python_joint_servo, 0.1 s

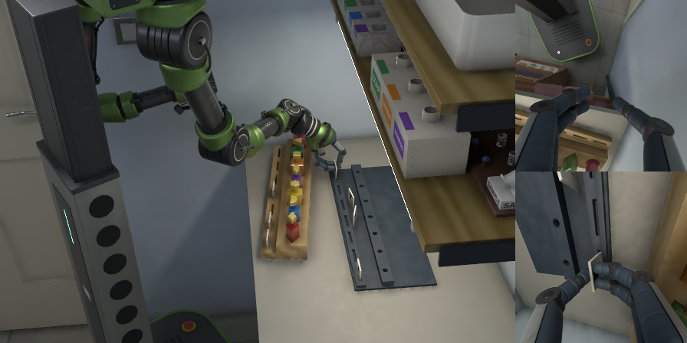R joints -28 16 62 -59 -57 -97, 613 -65 853, 27 -15 -95, -82 48 -31, 0, tips 0 -18 146, 12 -2 139, -12 -2 139. L joints -23 -22 122 -40 -99 -96, 329 192 939, 0 0 -100, 37 93 0, 31, tips 0 25 146, 12 -23 147, -12 -24 147. Torso joints 756. Base. Camera -471 -1441 2108, 42 70 -59, 84 -54 -5
right.servo_j([-0.494, 0.284, 1.088, -1.031, -0.996, -1.692])
right.gripper.move(0.000)
right.move_thumb(0.000, -0.018, 0.146)
right.move_index(0.012, -0.002, 0.139)
right.move_middle(-0.012, -0.002, 0.139)
left.servo_j([-0.402, -0.376, 2.137, -0.707, -1.732, -1.673])
left.gripper.move(0.031)
left.move_thumb(0.000, 0.025, 0.146)
left.move_index(0.012, -0.023, 0.147)
left.move_middle(-0.012, -0.024, 0.147)
torso.move(0.756)
base.move(0.000, 0.000, 0.000)

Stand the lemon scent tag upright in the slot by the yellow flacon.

right.servo_j([-0.502, 0.241, 1.274, -0.967, -1.094, -1.828])
right.move_thumb(0.000, -0.013, 0.144)
right.move_index(0.012, -0.005, 0.137)
right.move_middle(-0.012, -0.005, 0.136)
left.gripper.move(0.032)
